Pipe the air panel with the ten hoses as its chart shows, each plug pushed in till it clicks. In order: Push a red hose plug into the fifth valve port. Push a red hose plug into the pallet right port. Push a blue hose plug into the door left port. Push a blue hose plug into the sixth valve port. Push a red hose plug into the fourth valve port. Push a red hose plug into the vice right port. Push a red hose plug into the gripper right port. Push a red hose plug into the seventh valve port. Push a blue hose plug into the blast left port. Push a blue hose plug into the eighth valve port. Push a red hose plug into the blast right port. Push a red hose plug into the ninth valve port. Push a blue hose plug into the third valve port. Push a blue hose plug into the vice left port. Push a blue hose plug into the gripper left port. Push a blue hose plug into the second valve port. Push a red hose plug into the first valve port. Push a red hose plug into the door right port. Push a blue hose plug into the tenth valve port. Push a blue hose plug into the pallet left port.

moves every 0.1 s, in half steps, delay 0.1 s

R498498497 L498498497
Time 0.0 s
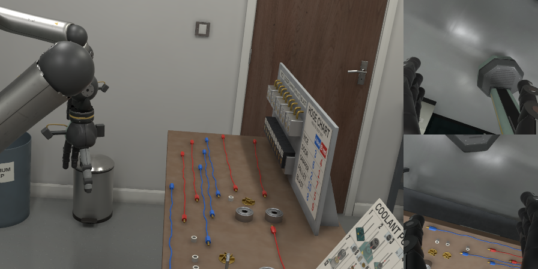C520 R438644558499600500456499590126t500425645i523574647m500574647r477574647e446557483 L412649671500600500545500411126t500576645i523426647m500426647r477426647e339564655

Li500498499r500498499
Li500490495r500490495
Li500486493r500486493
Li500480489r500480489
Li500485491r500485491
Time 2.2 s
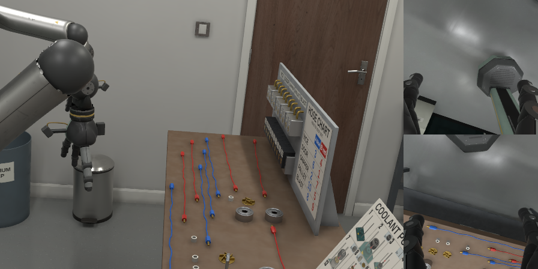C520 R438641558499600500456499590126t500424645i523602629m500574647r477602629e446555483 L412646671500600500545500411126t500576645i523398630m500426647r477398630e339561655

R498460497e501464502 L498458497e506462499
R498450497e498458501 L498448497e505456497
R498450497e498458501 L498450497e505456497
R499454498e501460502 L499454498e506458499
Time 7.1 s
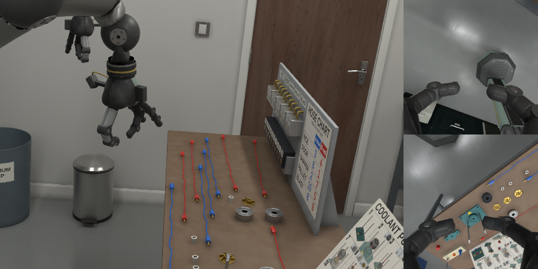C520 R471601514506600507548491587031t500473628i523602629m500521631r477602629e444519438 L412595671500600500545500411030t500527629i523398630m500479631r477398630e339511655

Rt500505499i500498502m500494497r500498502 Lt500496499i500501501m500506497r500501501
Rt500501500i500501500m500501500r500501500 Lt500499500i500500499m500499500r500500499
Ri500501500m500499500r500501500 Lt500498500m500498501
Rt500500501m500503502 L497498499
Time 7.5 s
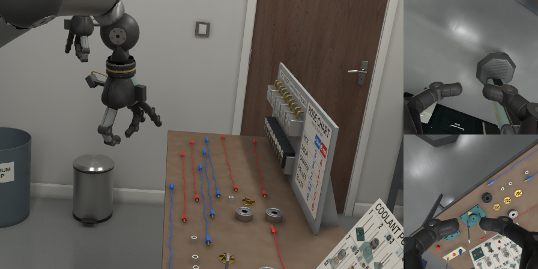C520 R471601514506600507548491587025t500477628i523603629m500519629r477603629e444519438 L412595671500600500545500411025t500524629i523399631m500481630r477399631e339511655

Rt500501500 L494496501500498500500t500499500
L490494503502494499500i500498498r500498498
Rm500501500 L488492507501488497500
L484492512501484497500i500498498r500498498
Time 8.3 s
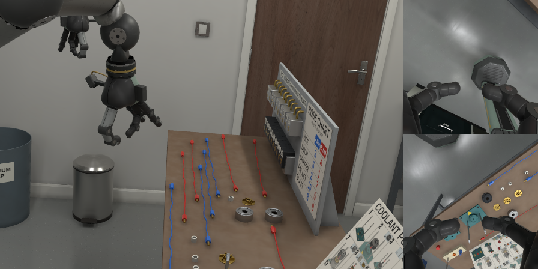C520 R471601514506600507548491587026t500477629i523602630m500521631r477602630e444519438 L407593675503600501560499420026t500523629i523400631m500479631r477400631e332511655

L467490522499468494500i500498498r500498498e468502501
L465490523499464494500e465502500
L460490524499462494500e463504501
L459492522496458493500i500498498r500498498e459508501
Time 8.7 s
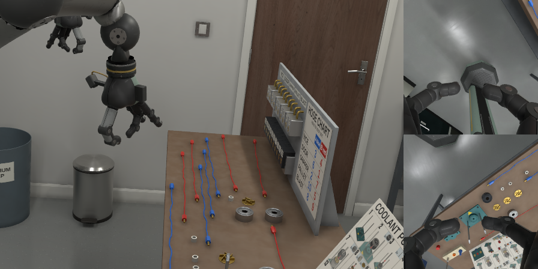C520 R471601514506600507548491587026t500477629i523602630m500521631r477602630e444519438 L400591681508600501579494439026t500523629i523399631m500479631r477399631e322512655

L459496522493456492500e457512502
L458498520493454492500i500497497r500497497e456514501
L457502518492452491500e452516501
L457506514489450490500e452520501
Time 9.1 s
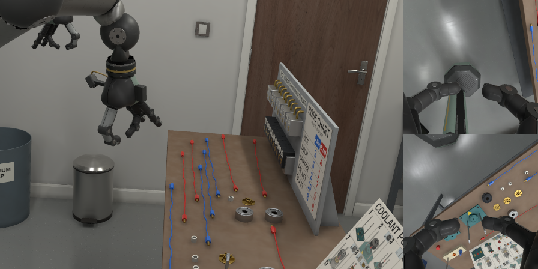C520 R471601514506600507548491587026t500477629i523602630m500521631r477602630e444520438 L391591686514599499594486470026t500523629i523399631m500479631r477399631e311515656

L458510511486448492500e453526503
L462514506484448493500e456530505
L469518502483446491500e456534505
L473522498480446491500e458540504
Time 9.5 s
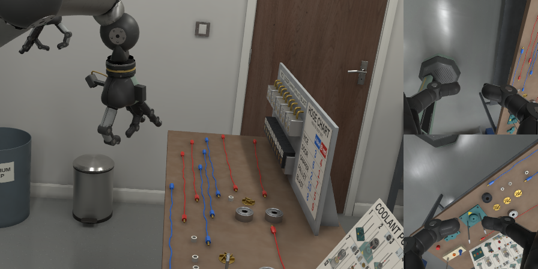C520 R471601514506600507548491587026t500477629i523602630m500521631r477602630e444519438 L383594688522597495597478511026t500523629i523399631m500479631r477399631e300522656

L479526492477448493500e462544506
L486530488474448492500e467546508
L494532482473448493500
L502532476471450494500
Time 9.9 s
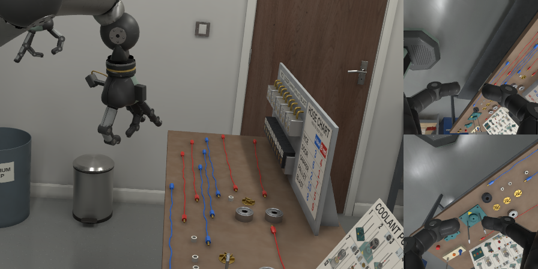C520 R471601514506600507548491587026t500477629i523602630m500521631r477602630e444519438 L380600687532594488582479553026t500523629i523399631m500479631r477399631e291534658

L510532471467454496500
L520532463466454497500e492558514
L528530458467456499500e498562515
L535526453466460502500e506558518
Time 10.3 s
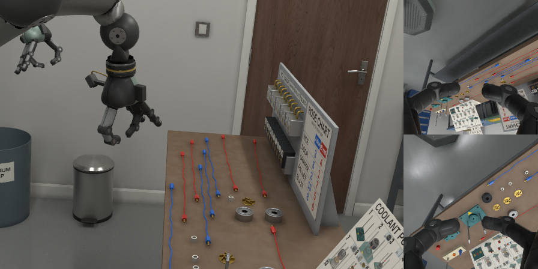C520 R471601514506600507548491587026t500477629i523602630m500521631r477602630e444519438 L383608680541589478557494582026t500523629i523399631m500479631r477399631e288546660

L540524450465462504500e514556520
L547520446464464505500e519554521
L551514441465466507500e528550520
L554508438466468509500e536544521
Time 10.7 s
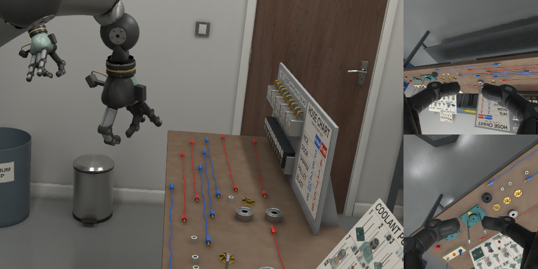C520 R471601514506600507548491587026t500477629i523602630m500521631r477602630e444520438 L393613669545583467531520593026t500523629i523399631m500479631r477399631e292557664

L554504435468472512500
L553498433469474514500
Re501500502 L550498431473476516500e549524520
L548494432476478519500e552516518
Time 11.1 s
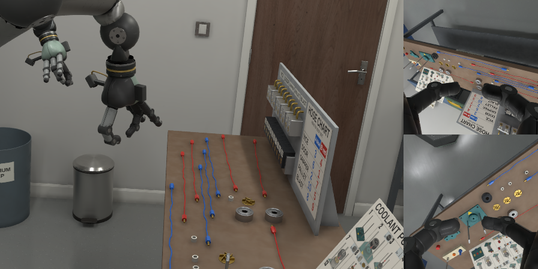C520 R471601514506600507548491587026t500477629i523602630m500521631r477602630e444519438 L405614655545578457508545589026t500523629i523399631m500479631r477399631e301564668

L545488431477478521500e557510517
L538490431479480524500e559500516
L530490438484480524500e554492512
L526488442488480526500e557484513
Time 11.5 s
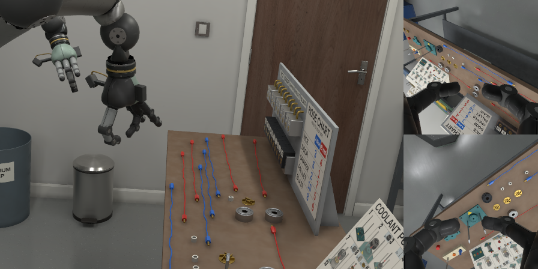C520 R471601514506600507548491587026t500477629i523602630m500521631r477602630e444519438 L415612641539578451486557581026t500523629i523399631m500479631r477399631e314564672

L518490448490480527500e552478509
L514490452495480526500e553474503
L508490458499480526500e549468504
L505490465501478525500e546460498
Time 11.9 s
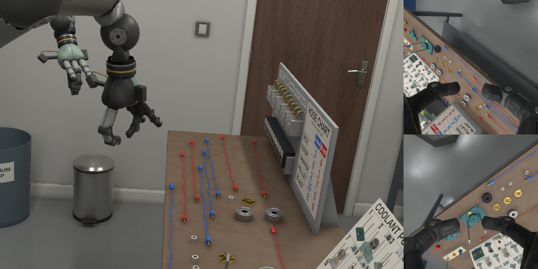C520 R471601514506600507548491587026t500477629i523602630m500521631r477602630e444519438 L419611630530582452462556573026t500523629i523399631m500479631r477399631e324559673

L501490471503478524500e543462498
L499490479507476524500e544460495
L498492485509476523500e538456494
L494492490510474520500e529452490
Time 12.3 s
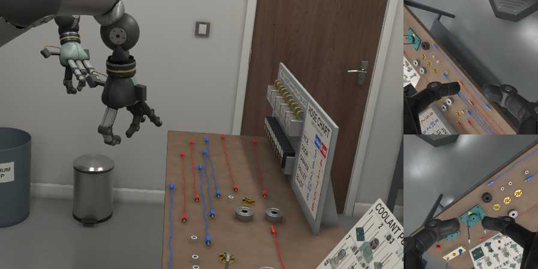C520 R471601514506600507548491587026t500477629i523602630m500521631r477602630e444519438 L419609625522589460440544566026t500523629i523399631m500479631r477399631e332549672

L492490495511474519500e526452489
L491488501512474516500e524450486
L490490503512474516500e520452486
L490490506513474513500e517454485
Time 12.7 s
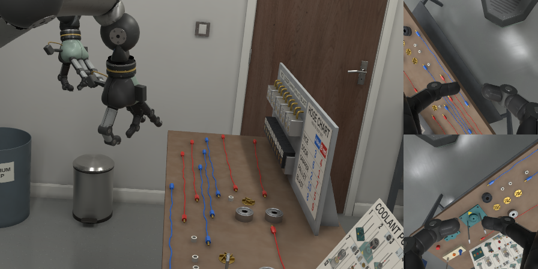C520 R471601514506600507548491587026t500477629i523602630m500521631r477602630e444520438 L418607625516595472422530555026t500523629i523399631m500479631r477399631e336539669

L489490509512474512500e511456484
L488488512512474509500e509458483
L488488514512476509500e509462483
L488488514511478507500e507464484
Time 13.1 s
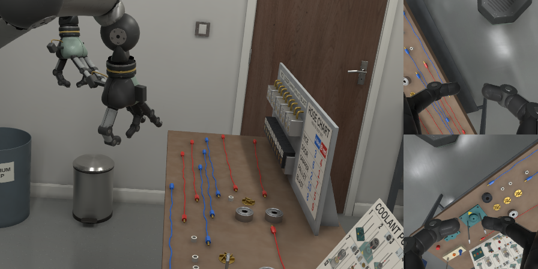C520 R471601514506600507548491587026t500477629i523602630m500521631r477602630e444519438 L416605628513598484410518540026t500523629i523399631m500479631r477399631e338530666

L488488514510478506500e504466484
L489488513510480506500e505470485
L489490513509482504500e505474485
L491490512508484502500e502476487
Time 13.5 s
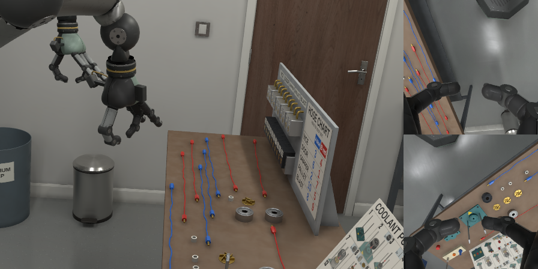C520 R471601514506600507548491587026t500477629i523602630m500521631r477602630e444519438 L414603631510599493404511526026t500523629i523399631m500479631r477400631e338523662

L491492512508488502500e503480489
L492492510505490501500e504484491
L494494506505492501500e503488493
L495496503503494501500e504492495
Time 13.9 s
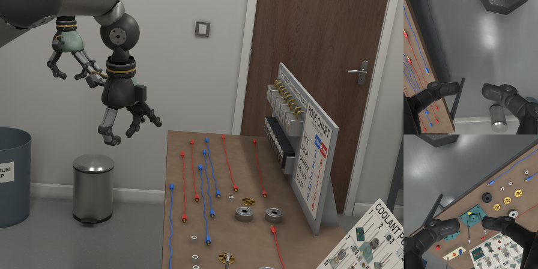C520 R471601514506600507548491587026t500477629i523602630m500521631r477602630e444519438 L412601634509600499402509517026t500523629i523399631m500479631r477399631e337520661

hold
L496496500
hold
L497498499
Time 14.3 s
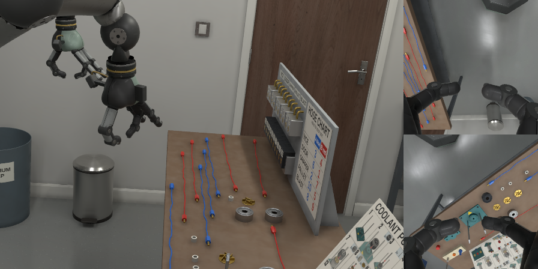C520 R471601514506600507548491587026t500477629i523602630m500521631r477602630e444519438 L412601635509600500402509516026t500523629i523399631m500479631r477400631e337519660

hold
hold
hold
L497500499
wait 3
B501501500
B503504499
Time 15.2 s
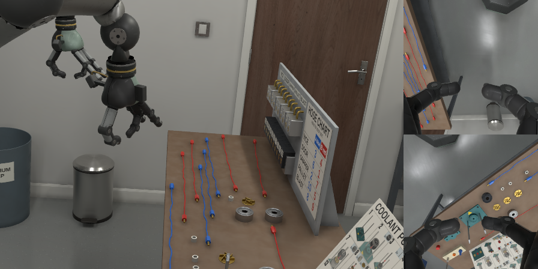C520 R471601514506600507548491587026t500477629i523602630m500521631r477602630e444519438 L412601635509600500402509516026t500523629i523399631m500479631r477400631e337519661

B507508497
B511513495
B514518494
B517522492
